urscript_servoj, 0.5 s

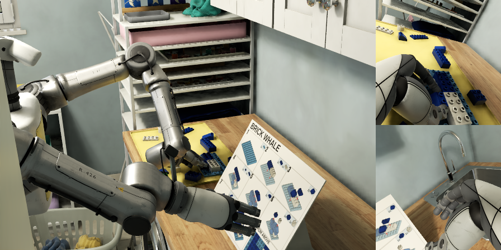R joints 24 133 -55 119 -42 -10 -129, 537 -514 244, 67 47 -57, 57 -82 0, 49, tips 13 18 134, 25 83 135, 7 84 136, -11 84 131. L joints 106 29 -119 103 -123 93 33, 649 156 32, 82 1 -57, 1 -100 0, 9, tips 17 -37 132, 17 -77 134, 7 -47 76, -11 -44 68. Torso joints 699. Base. Camera 220 -1362 796, 22 90 -36, 97 -25 -4
servoj([0.4182, 2.3219, -0.9686, 2.0727, -0.7303, -0.1740, -2.2438]) # right
rq_move(133) # right
set_thumb([0.013, 0.018, 0.134]) # right
set_index([0.025, 0.083, 0.135]) # right
set_middle([0.007, 0.084, 0.136]) # right
set_ring([-0.011, 0.084, 0.131]) # right
servoj([1.8418, 0.4979, -2.0847, 1.7960, -2.1470, 1.6168, 0.5795]) # left
rq_move(233) # left
set_thumb([0.017, -0.037, 0.132]) # left
set_index([0.017, -0.077, 0.134]) # left
set_middle([0.007, -0.047, 0.076]) # left
set_ring([-0.011, -0.044, 0.068]) # left
set_torso([0.699])
set_base([0.000, 0.000, 0.0000])

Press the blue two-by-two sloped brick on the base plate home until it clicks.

servoj([0.4075, 2.3218, -0.9588, 2.0718, -0.7249, -0.1757, -2.2465]) # right
rq_move(134) # right
set_middle([0.007, 0.084, 0.135]) # right
set_ring([-0.011, 0.085, 0.131]) # right
servoj([1.8235, 0.4936, -2.0872, 1.7795, -2.1500, 1.6018, 0.5700]) # left
rq_move(255) # left
set_thumb([0.022, -0.081, 0.105]) # left
set_index([0.029, -0.016, 0.095]) # left
set_middle([0.007, -0.047, 0.070]) # left
set_ring([-0.011, -0.045, 0.062]) # left
